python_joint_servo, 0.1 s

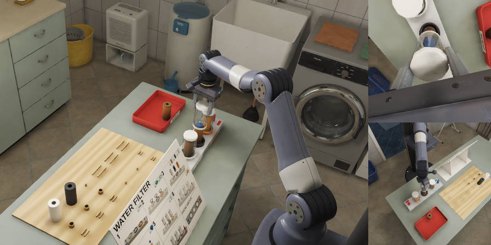R joints 36 53 49 0 78 -117, 545 -350 215, 0 0 -100, 99 -16 0, 55. Torso joints 592. Base. Camera 155 884 1198, 27 -72 -64, -90 -43 10
arm.servo_j([0.626, 0.930, 0.851, 0.001, 1.358, -2.035])
arm.gripper.move(0.055)
torso.move(0.592)
base.move(0.000, 0.000, 0.000)

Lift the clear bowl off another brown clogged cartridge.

arm.servo_j([0.639, 0.872, 0.864, 0.001, 1.403, -1.954])
arm.gripper.move(0.045)
